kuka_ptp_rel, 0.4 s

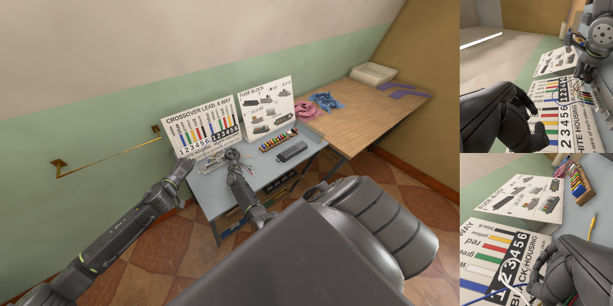R joints 9 -2 16 61 37 23 65, 587 -347 67, 99 11 9, 13 -96 -23, 0, tips 15 33 91, 16 45 92, 6 38 53, -9 36 47, -19 35 43. L joints 41 21 -76 95 -17 -21 27, 525 -106 173, 72 -29 -63, -9 86 -50, 6, tips 15 -26 90, 15 -53 92, 5 -37 62, -8 -34 56, -18 -33 49. Torso joints 834. Base. Head -34 50. Camera 117 -44 700, 53 -36 -77, -56 -83 0

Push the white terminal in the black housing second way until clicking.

R: PTP_REL {A1 0.12, A2 0.47, A3 -0.78, A4 -1.00, A5 0.55, A6 0.87, A7 0.22}
R: SET_thumb({thumb_x -1.8, thumb_y -5.8, thumb_z 7.0})
R: SET_index({index_x -2.0, index_y 5.0, index_z 7.4})
R: SET_middle({middle_x 0.0, middle_y 1.0, middle_z -0.9})
R: SET_ring({ring_x 0.3, ring_y 0.6, ring_z -1.6})
R: SET_little({little_x -0.3, little_y 1.0, little_z 0.1})
L: PTP_REL {A1 0.02, A2 -0.01, A3 0.00, A4 -0.08, A5 0.02, A6 0.05, A7 0.01}
L: GRIP(6.8)
